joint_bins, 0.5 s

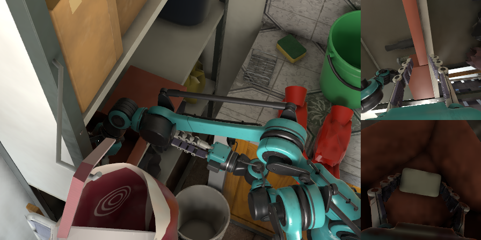R joints -5 43 109 21 68 134, 769 -35 19, 34 36 -87, 73 -69 0, 99. L joints -55 49 158 -90 55 0, 569 -226 19, 100 0 0, 0 0 -100, 46. Torso joints 176. Camera 265 425 1393, 21 -45 -87, -90 -43 1

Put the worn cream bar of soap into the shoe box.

128 128 128 128 128 128 251 128 128 128 128 128 128 100 128
